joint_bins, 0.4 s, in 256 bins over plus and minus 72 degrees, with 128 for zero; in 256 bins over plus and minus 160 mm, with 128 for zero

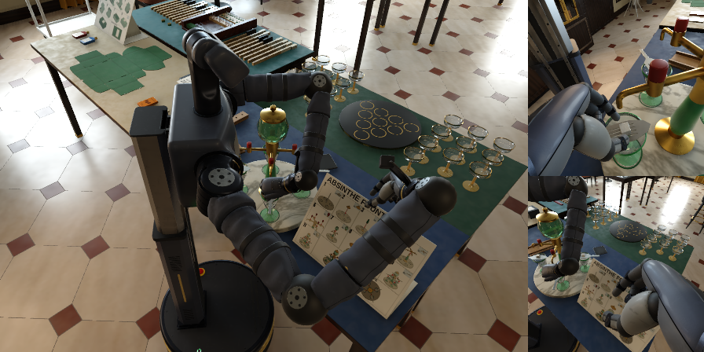R joints 81 64 -47 91 128 -100 -5, 432 -281 520, -42 27 -87, 54 84 0, 14, tips 15 26 124, 15 68 125, 6 43 74, -9 41 66, -22 39 59. L joints 95 0 -127 109 126 -77 -86, 243 88 180, 5 49 -87, 99 -11 0, 13, tips 15 -27 124, 15 -67 125, 6 -44 67, -10 -41 59, -21 -40 54. Torso joints 773. Base. Camera 99 -869 1193, 9 71 -70, 99 -10 2

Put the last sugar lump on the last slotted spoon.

127 128 129 128 128 128 128 36 128 128 128 128 128 128 128 128 128 128 128 128 128 128 128 126 131 139 129 127 119 135 37 128 129 128 128 128 128 128 128 131 128 128 131 128 128 130 128 128 128 128
